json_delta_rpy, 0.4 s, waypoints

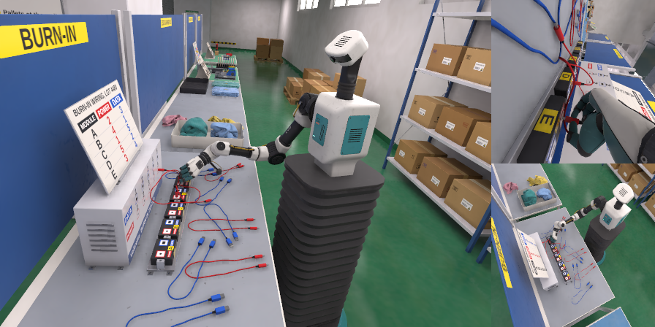R 585 -300 909, 84 -14 -52, 24 96 13, 0, tips 15 35 107, 18 55 109, 7 46 62, -10 44 55, -22 42 51. Base. Camera 712 934 1619, -31 -84 -44, -95 31 8

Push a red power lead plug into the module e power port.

{"arm": {"position": {"x": -1.3, "y": -0.1, "z": -5.5}, "rotation": {"roll": 0.4, "pitch": 0.7, "yaw": 0.0}, "thumb": {"thumb_x": 5.3, "thumb_y": 18.9, "thumb_z": -11.0}, "index": {"index_x": 4.6, "index_y": -19.0, "index_z": -14.0}, "middle": {"middle_x": 0.0, "middle_y": 0.0, "middle_z": -0.1}, "ring": {"ring_x": -0.1, "ring_y": 0.2, "ring_z": -0.3}, "little": {"little_x": 0.4, "little_y": -0.1, "little_z": 0.3}}, "base": {"forward": 0.0, "left": 0.2, "turn_left": 0.0}}
